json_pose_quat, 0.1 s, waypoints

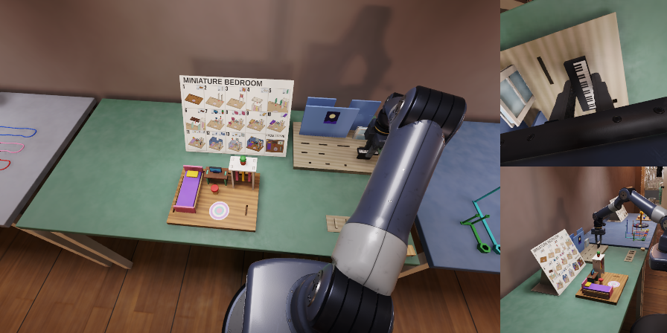R 625 -243 70, 0 0 -100, -100 0 0, 25. Base. Head 5 55. Camera 14 159 787, 57 5 -82, 10 -100 0
{"arm": {"position": [0.625, -0.243, 0.070], "rotation": [0.000, -0.707, 0.707, 0.001], "gripper": 0.025}, "base": [0.000, 0.000, 0.000], "head": [0.095, 0.964]}

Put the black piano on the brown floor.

{"arm": {"position": [0.625, -0.243, 0.085], "rotation": [0.002, -0.703, 0.711, 0.001], "gripper": 0.000}, "head": [0.093, 0.958]}
